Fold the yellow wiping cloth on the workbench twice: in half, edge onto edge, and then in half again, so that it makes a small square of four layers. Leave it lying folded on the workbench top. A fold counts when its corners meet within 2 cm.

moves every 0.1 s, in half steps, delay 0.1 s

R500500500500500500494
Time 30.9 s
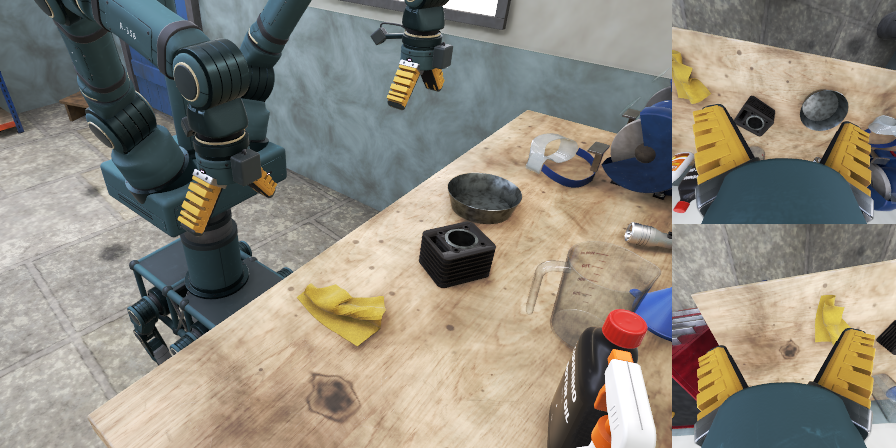C535 R462592390500600500566500575087e400528445 L537581470500600500565500576087e490528540

R506508500500494500500
R518518497500486500485
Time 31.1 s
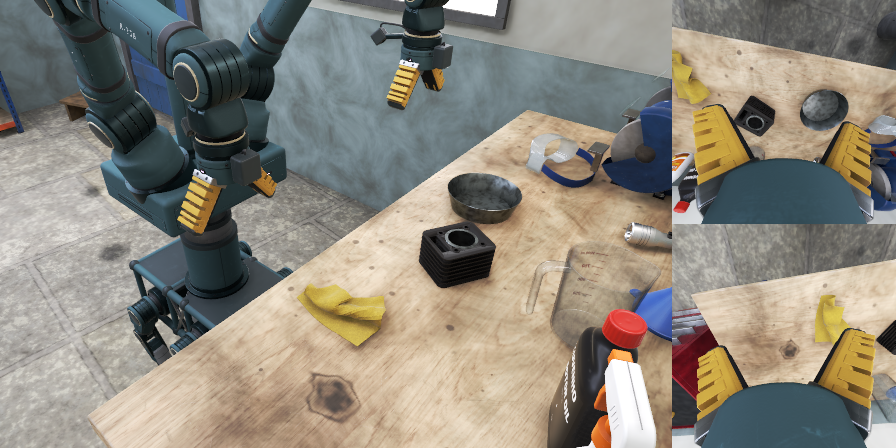C535 R462592390500600500565500576087e400528445 L537581470500600500565500576087e490528540

R531532494500476500500
R540542493500468500489
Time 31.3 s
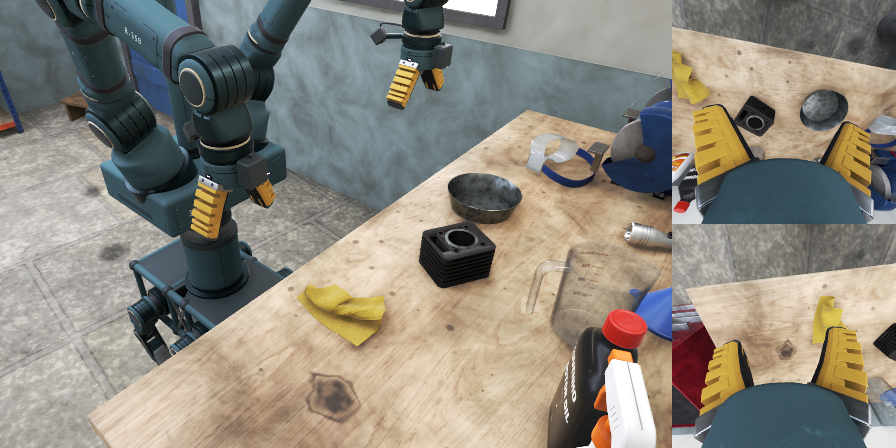C535 R464595389500600500561500580073e401529444 L537581471500600500565500576087e490528540

R543548494500464500500
R543548494500462500489
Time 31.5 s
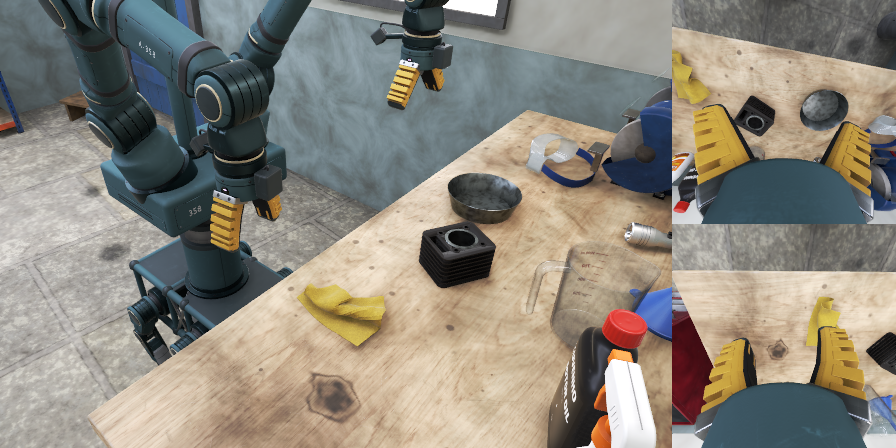C535 R467598389500600500553500585063e404531442 L537581470500600500565500576087e490528540

R544548492500462500500
R546550493500462500489
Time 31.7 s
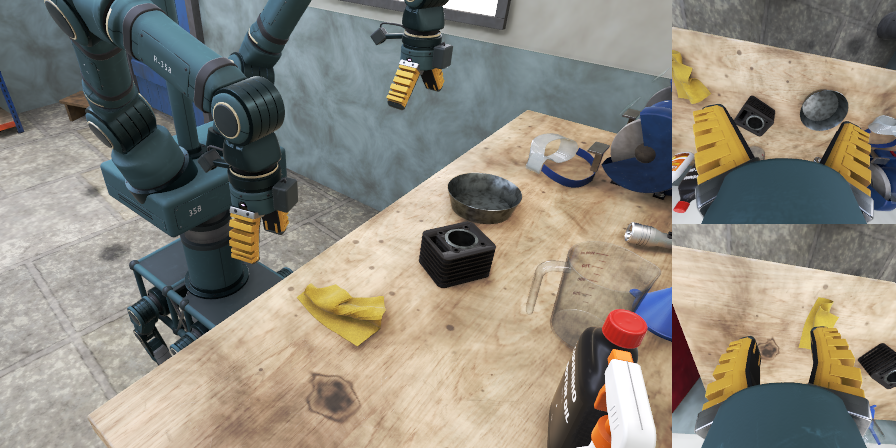C535 R472603388500600500542500591054e408534440 L537581470500600500565500576087e490528540

R546550493500462500500
R544548492498462499489
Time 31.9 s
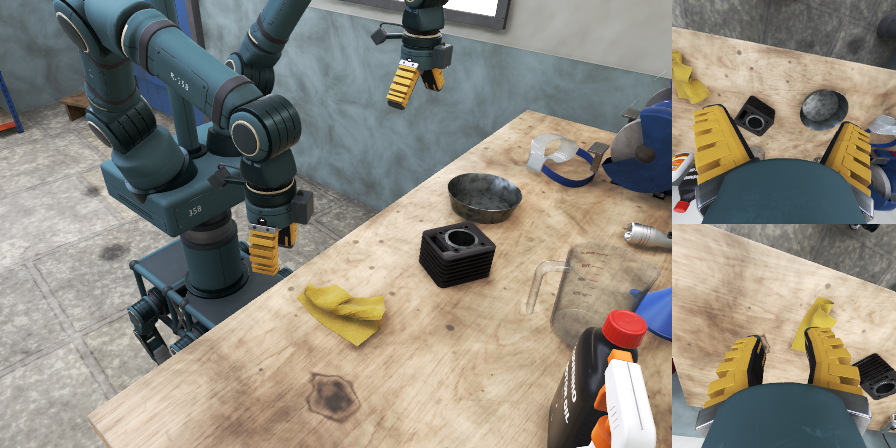C535 R476608387500600500528500596044e412538437 L537581470500600500565500576087e490528540

R544548492499462498500
R546550493501462498488
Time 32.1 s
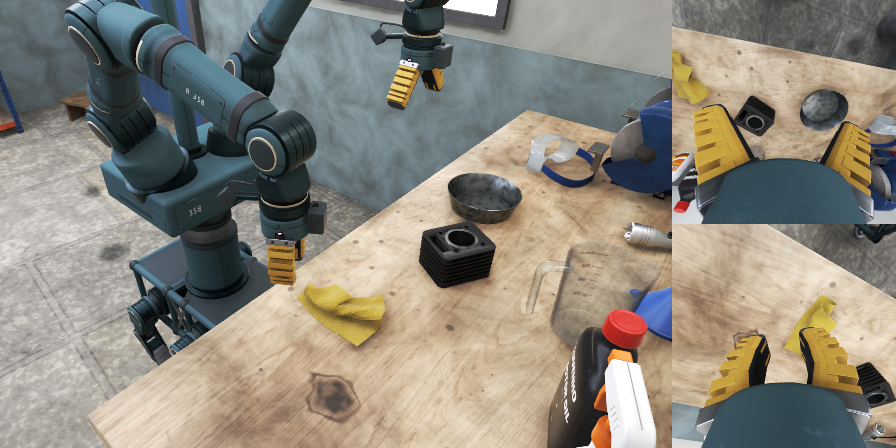C535 R481613386499600500515500599035e416542435 L537581470500600500565500576087e490528540

R546548493500464500500
R546548493500464500489
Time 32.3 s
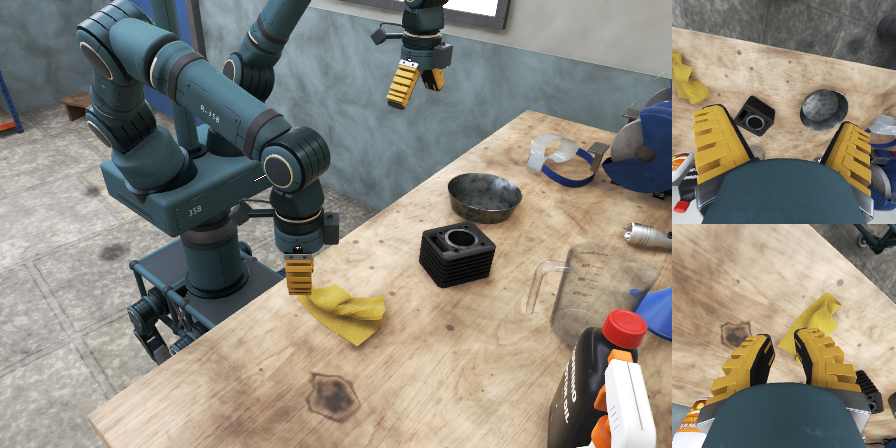C535 R487620385500600500499500600025e420546433 L537581470500600500565500576087e490528540

R545550494500462500500
R544550492500462500491
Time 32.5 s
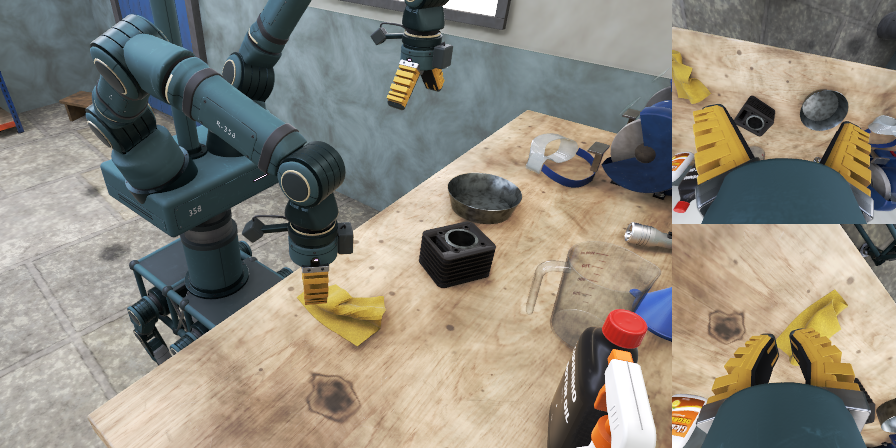C535 R492625385500600501485499599016e424551431 L537581471500600500565500576087e490528540

R544548492498462499500
R544548492499462498494
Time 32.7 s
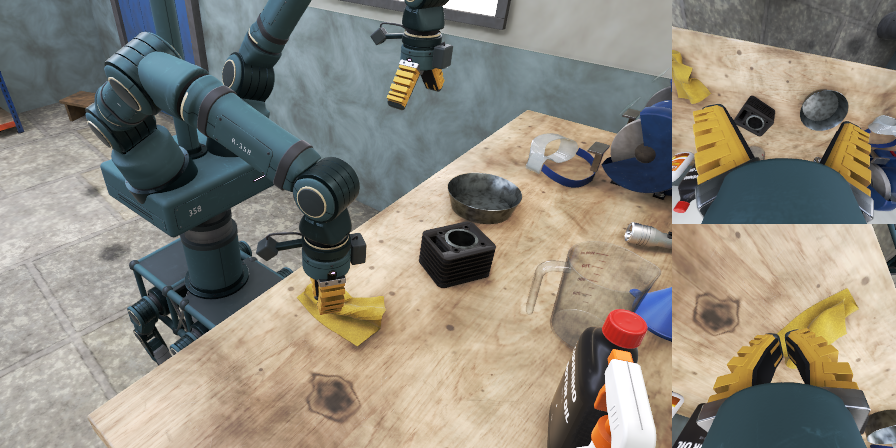C535 R496630384499600501472499596006e428557430 L537581470500600500565500576087e490528540

R539542495501468498500
R528530496500478500500
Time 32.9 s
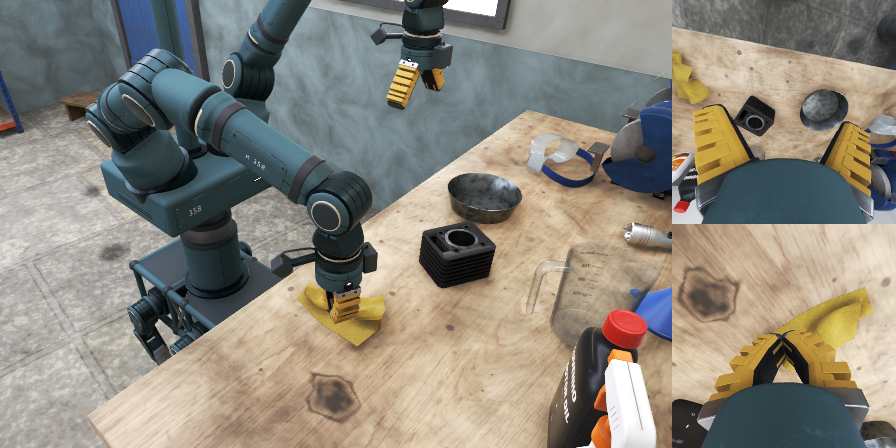C535 R501635383500600500459500591000e432563429 L537581471500600500565500576087e490528540

R517518499500486500500
R508508500498492499500
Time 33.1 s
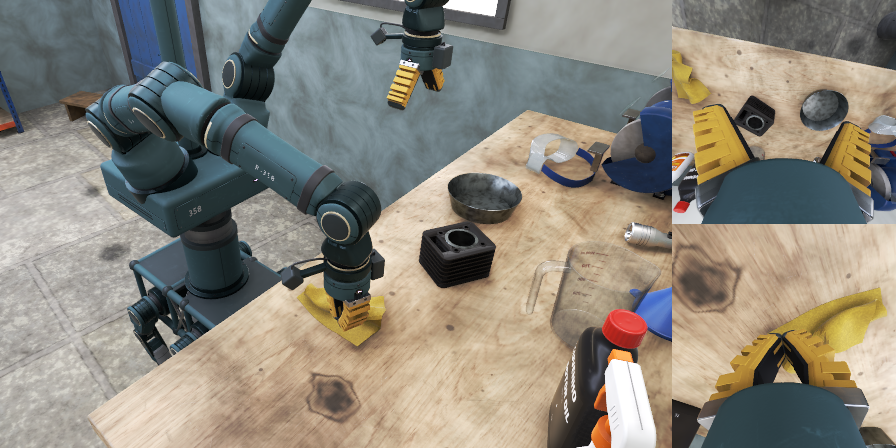C535 R503637383500600500453499588000e435567428 L537581470500600500565500576087e490528540

hold
hold
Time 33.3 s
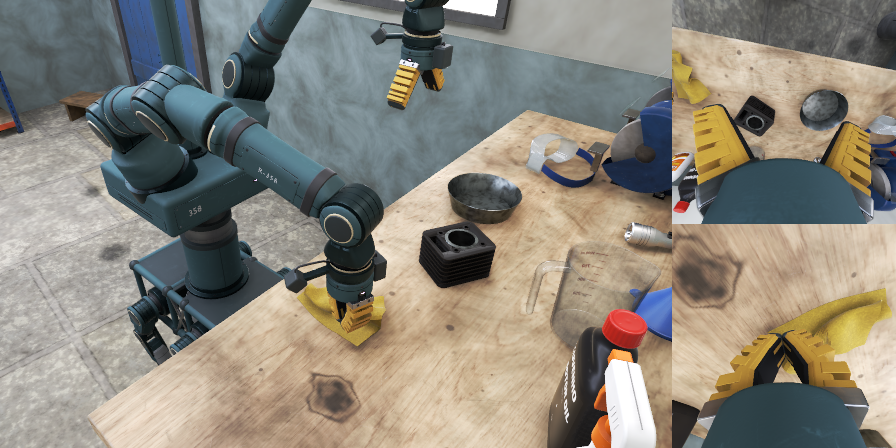C535 R504638383500600500451500587000e436568428 L537581470500600500565500576087e490528540

R501502498
R504516499500494500500
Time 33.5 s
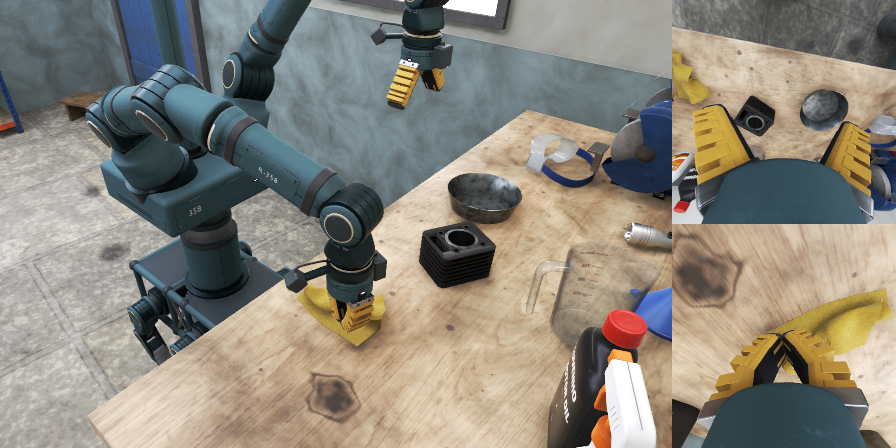C535 R504638383500600500451500587000e436568428 L537581470500600500565500576087e490528540

R508530500500488500500
R512542503500482500500
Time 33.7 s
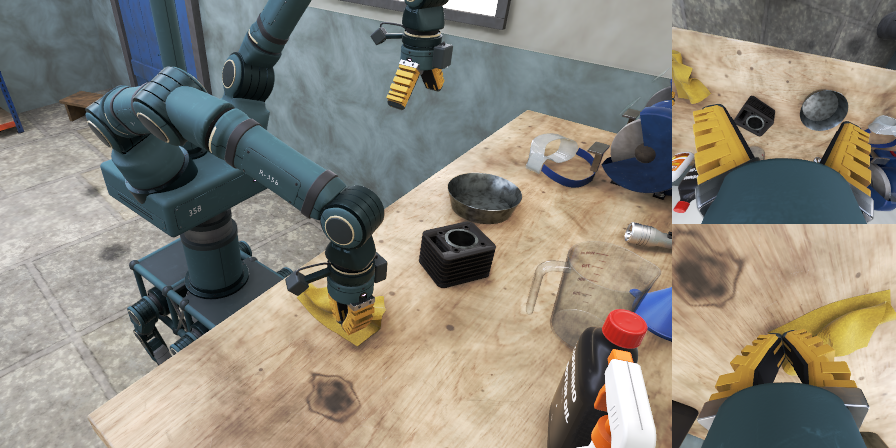C535 R504639383500600500450500587000e436569428 L537581471500600500565500576087e490528540

R512542501500482500500
R508536502500488500500
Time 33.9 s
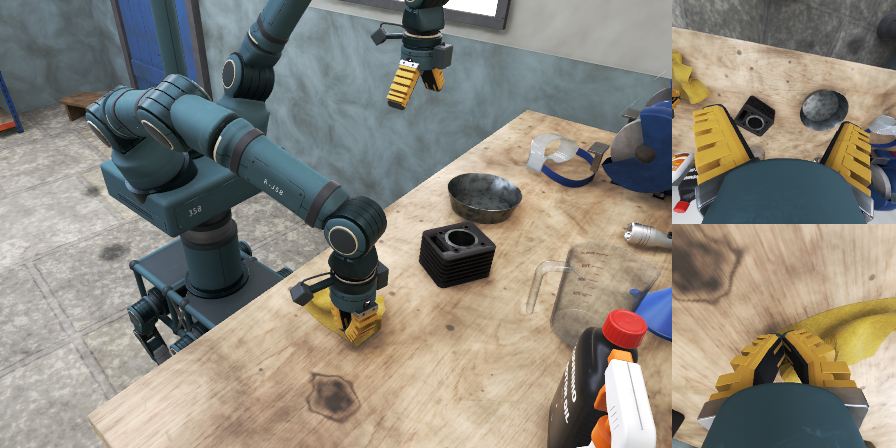C535 R506644383500600500443500582000e437572428 L537581470500600500565500576087e490528540

R501524498500494500500
R482514491
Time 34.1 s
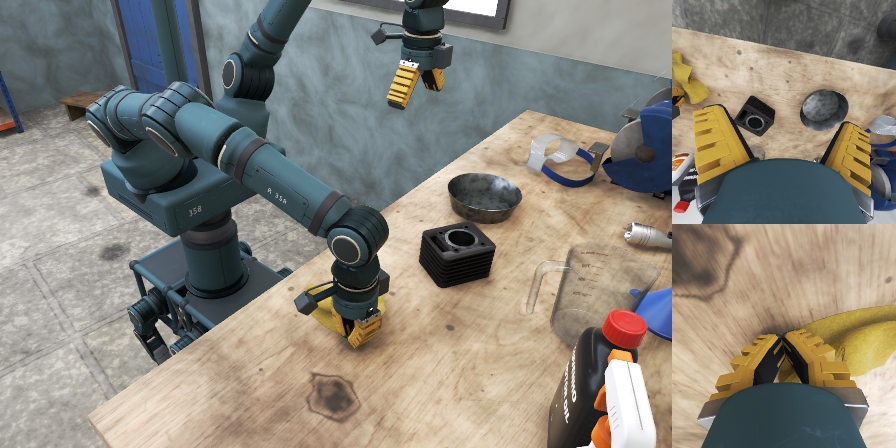C535 R506647383500600500441500581000e438575427 L537581470500600500565500576087e490528540

R460506480
R444506469
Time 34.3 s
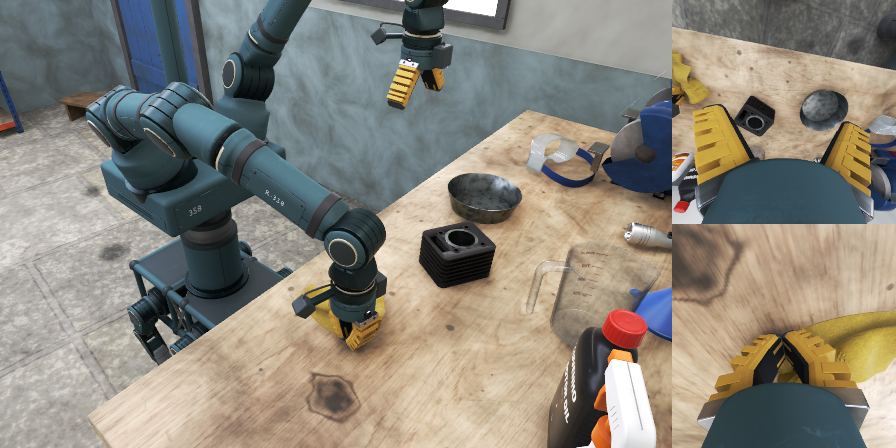C535 R504648382500600500440500580000e438575427 L537581471500600500565500576087e490528540

R437506465
R437506467
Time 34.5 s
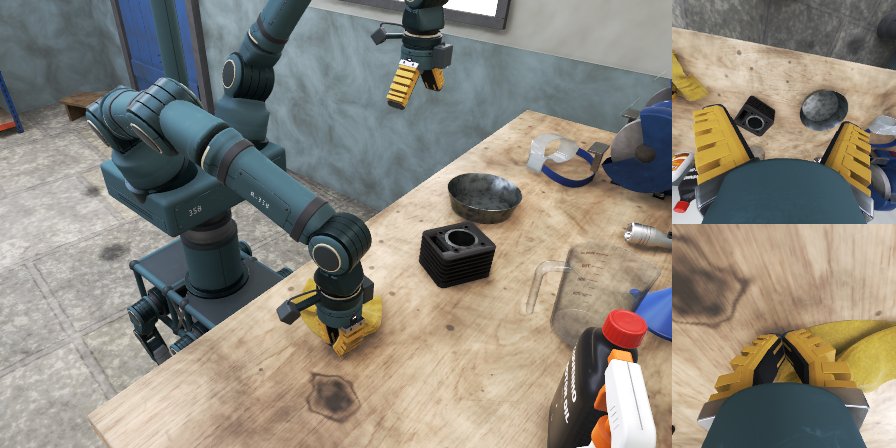C535 R499648379500600500440500580000e434572425 L537581471500600500565500576087e490528540

R435506466
R439506468
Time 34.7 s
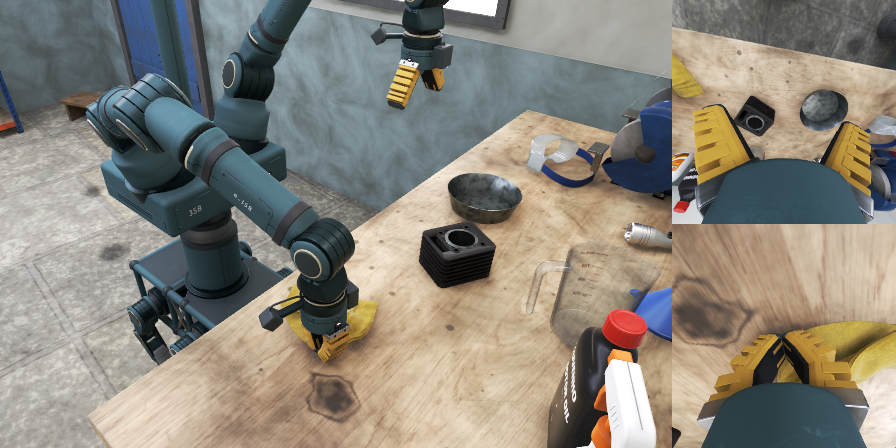C535 R493648376500600500440500580000e430570423 L537581471500600500565500576087e490528540

R448506472
R464506481
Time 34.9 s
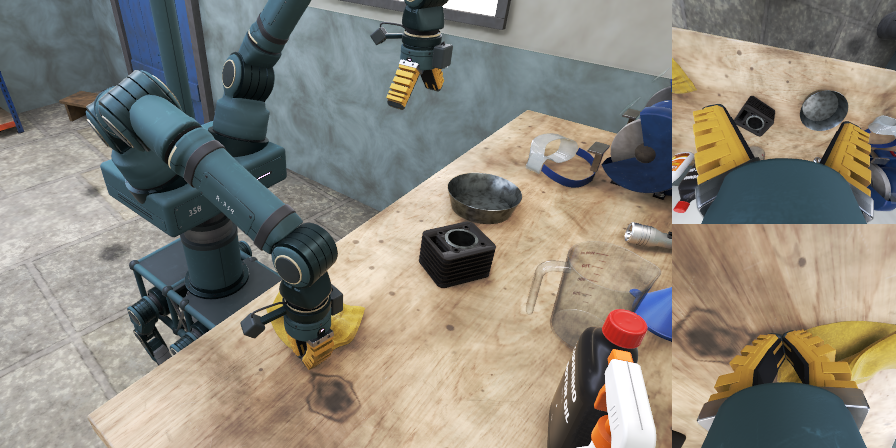C535 R487648373500600500440500580000e426568422 L537581471500600500565500576087e490528540

hold
hold
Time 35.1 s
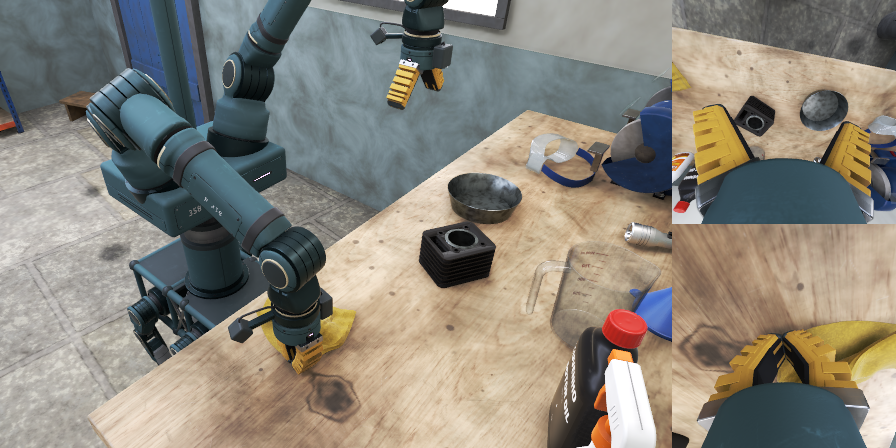C535 R484648371500600500440500580000e423567421 L537581471500600500565500576087e490528540

hold
L485514479496508499493
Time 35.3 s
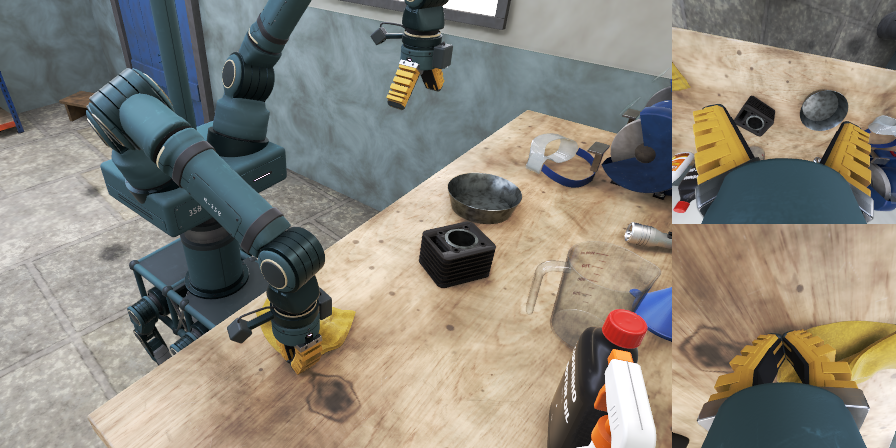C535 R484648371500600500440500580000e423567421 L537581471500600500565500576087e490528540

L466530459492518498482
L448548437490528497500
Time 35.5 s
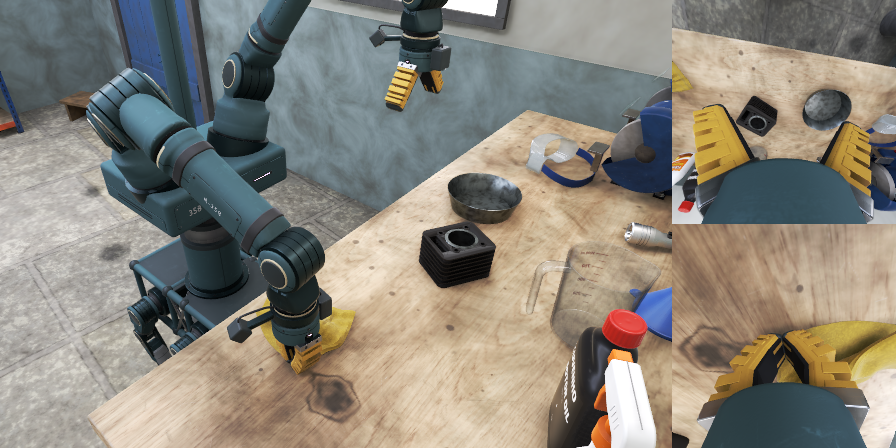C535 R484648371500600500440500580000e423567420 L535583468500600498568501573087e490528540

L440554426489534495476
R499506498 L436558419487536494500
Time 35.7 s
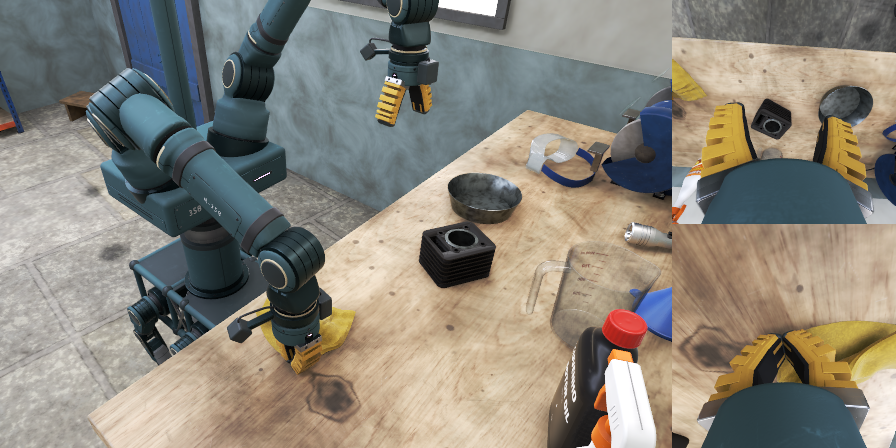C535 R484648371500600500440500580000e423567421 L530588462501600495575503566066e489528539

L434560418485536494487
L434560420485536496500
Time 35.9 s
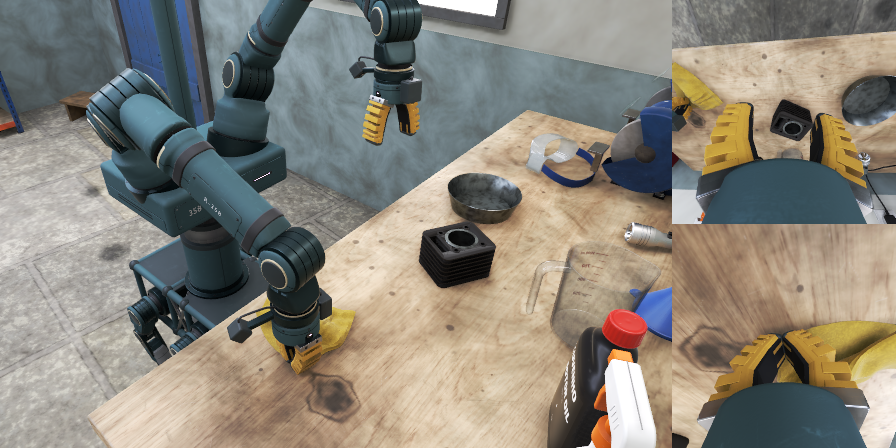C535 R484648371500600500440500580000e423567421 L525592456502600491581503558060e489529535

L436560421487536496487
L436560419487536496500
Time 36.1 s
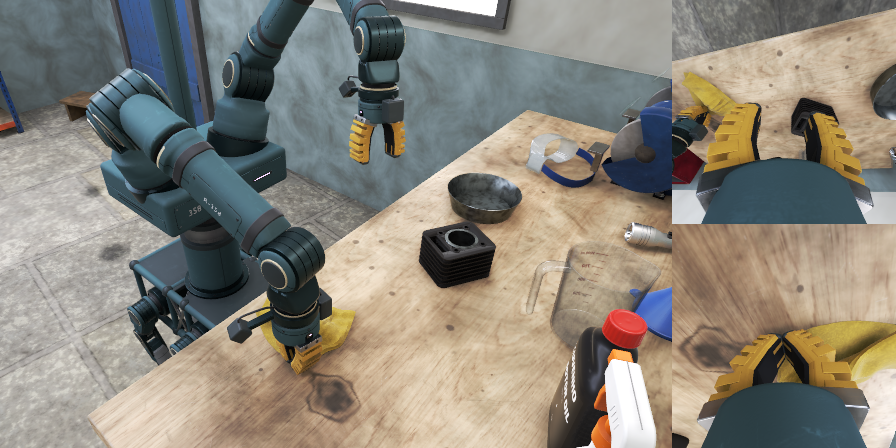C535 R484648371500600500440500580000e423567421 L516600445502599485590505544044e489531531

L436558419485536496487
L436560421485536496500
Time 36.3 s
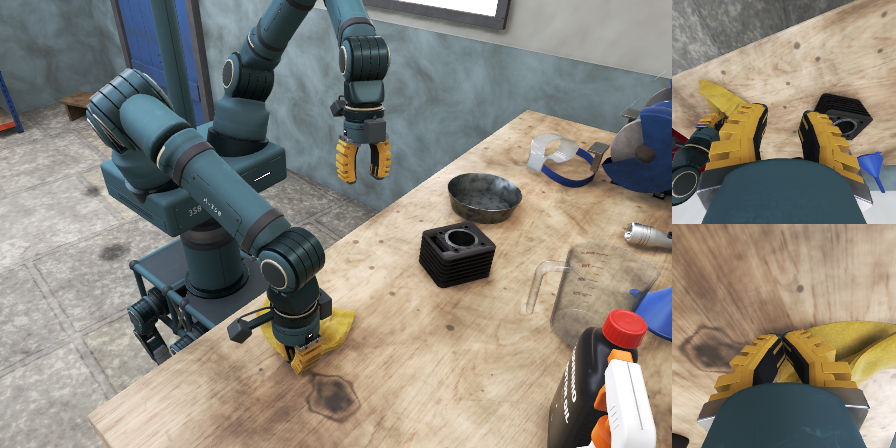C535 R484648371500600500440500580000e423567421 L510606437502598480595505532033e489533526

L436558421485536494487
L436558421487536494500
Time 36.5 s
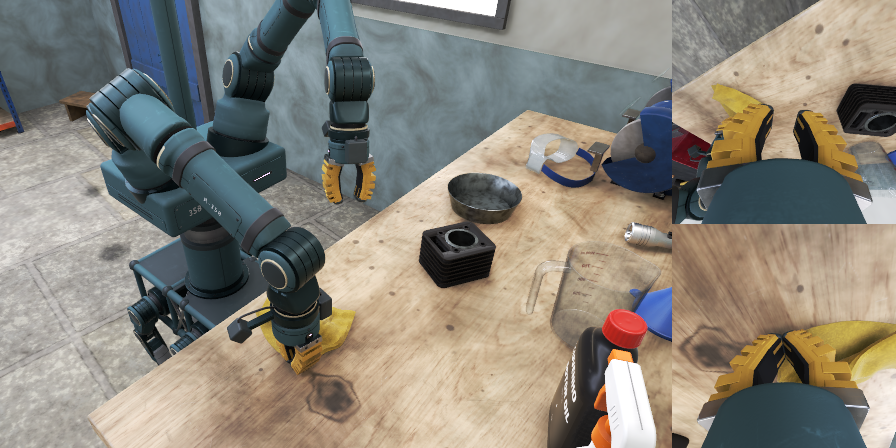C535 R484648371500600500440500580000e423567420 L505611431501597476597505523026e489536521

L434560418487536496491
L438560419485536496500
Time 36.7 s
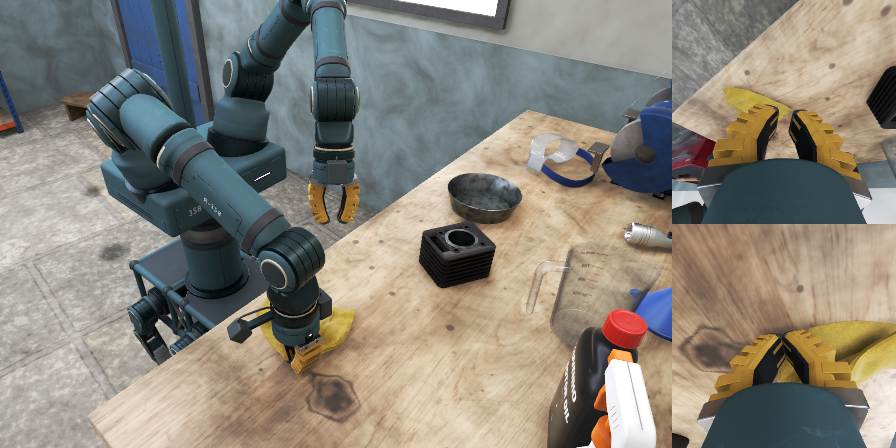C535 R484648371500600500440500580000e423567421 L496618421499596471600503507011e488540515

L441562423485534496495
L456562431490524497500
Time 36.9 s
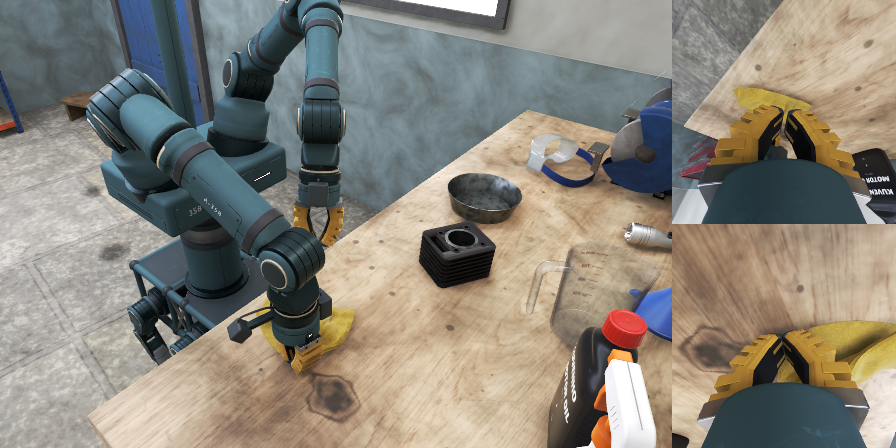C535 R484648371500600500440500580000e423567421 L490624413496594466600502494001e488545509

L469564441494514498500
L485558452
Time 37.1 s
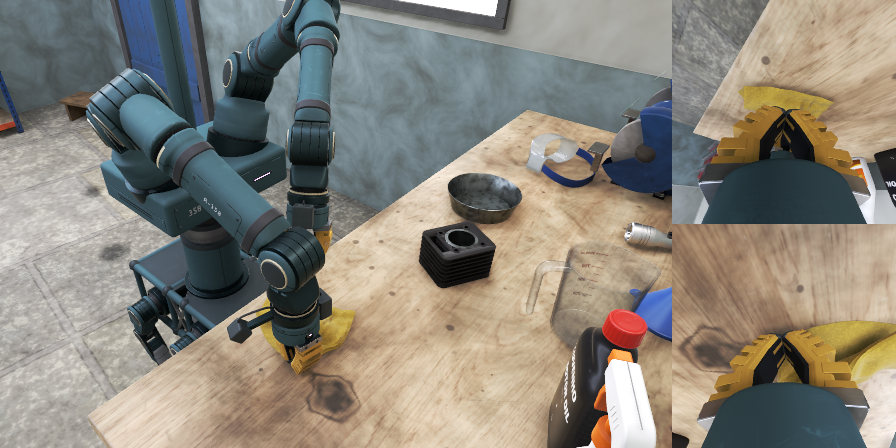C535 R484648371500600500440500580000e423567421 L486631406494593464599501486000e487550503

L492550462
L498532477
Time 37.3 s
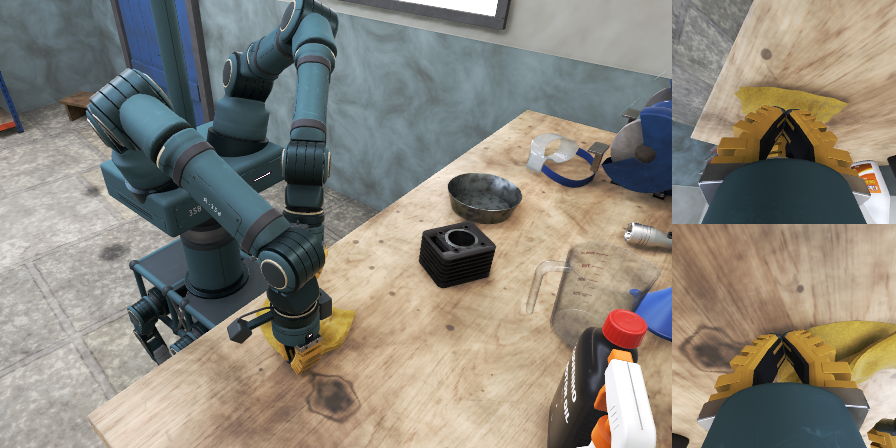C535 R484648371500600500440500580000e423567421 L484636402494593463599500484000e486556498

hold
hold
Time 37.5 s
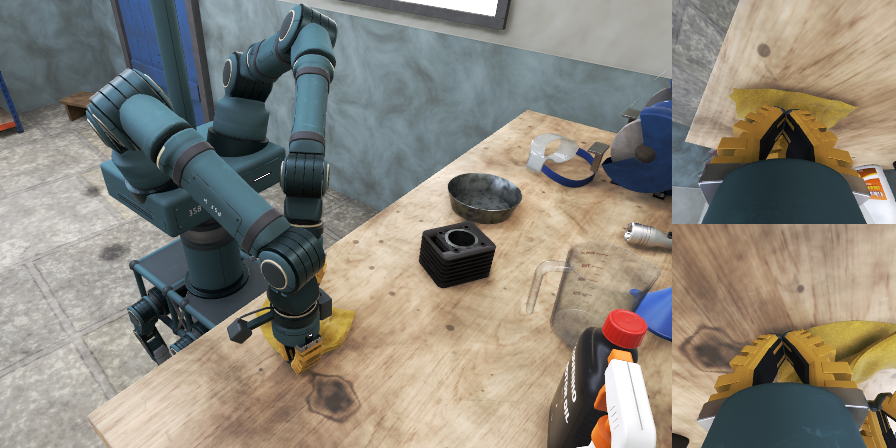C535 R484648371500600500440500580000e423567421 L484639400494593463599500485000e485559495

L502500501
hold
hold
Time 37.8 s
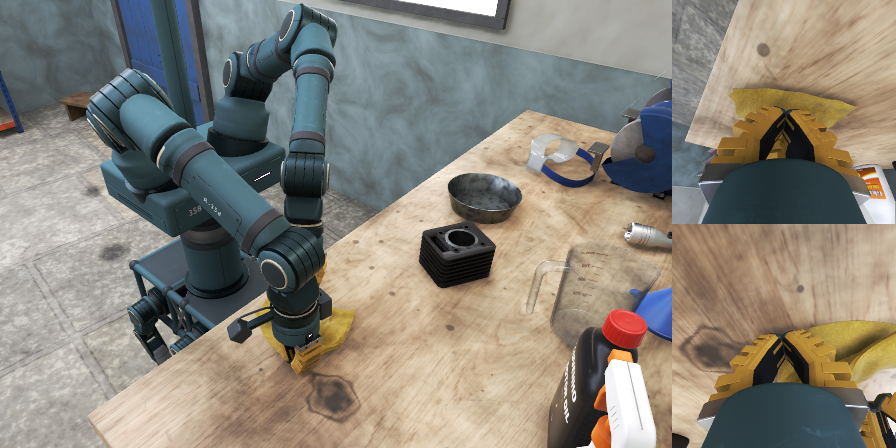C535 R484648371500600500440500580000e423567420 L484639400494593463599500485000e485559495

hold
L502502499
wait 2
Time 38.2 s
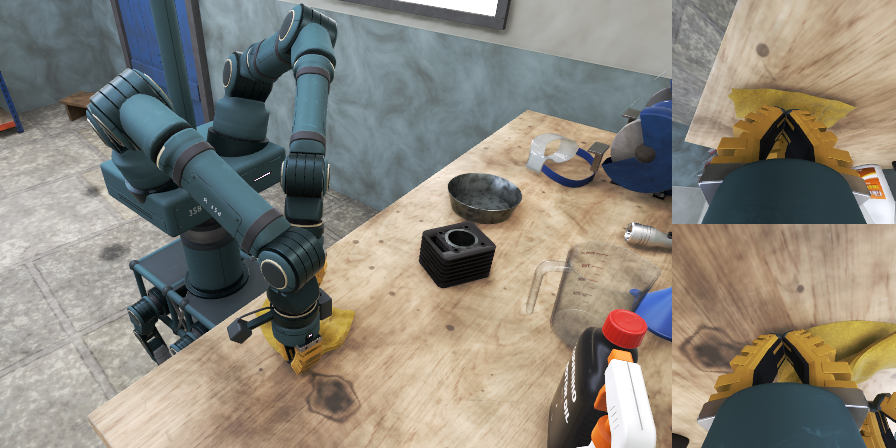C535 R484648371500600500440500580000e423567421 L484639400494593463599500485000e486560495

hold
L498522493
L498542487
